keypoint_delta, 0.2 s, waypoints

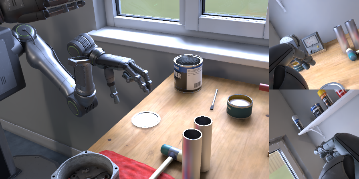R -189 151 809, 59 17 79, 78 -37 -50, 114, tips 18 -13 147, 25 124 148, 5 125 149, -15 125 145, -33 123 122. L -51 514 897, 36 87 -34, -83 47 30, 110, tips 18 8 148, 28 -120 149, 8 -120 149, -11 -48 79, -25 -47 71. Camera 1503, -4 48 87, 100 7 0

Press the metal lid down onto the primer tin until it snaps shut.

R500500500 L507502495491500507495508504t500500500i500500500m500500500r499500500l500500500
